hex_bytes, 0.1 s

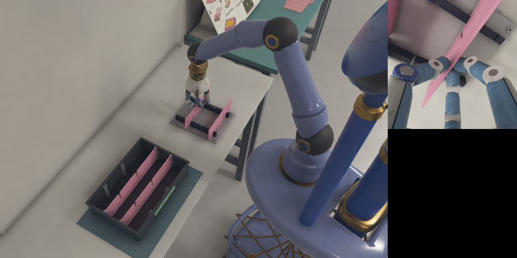R 15 1117 987, -1 100 0, -87 -1 50, 4, tips 0 -12 147, 8 5 147, -7 5 147. Camera 1197, 0 79 61, 100 0 0

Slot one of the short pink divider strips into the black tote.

800802749800800800E8780088779B7637A675B8A27A375C
